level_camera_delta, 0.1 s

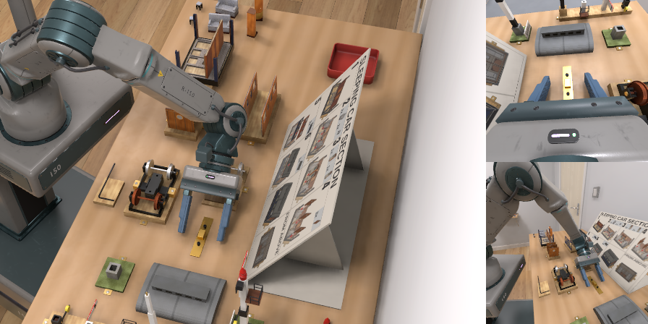R -96 1169 790, -21 58 -79, -97 0 26, 68. Camera 1190, -1 77 64, 100 1 0

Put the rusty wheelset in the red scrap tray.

R500498500
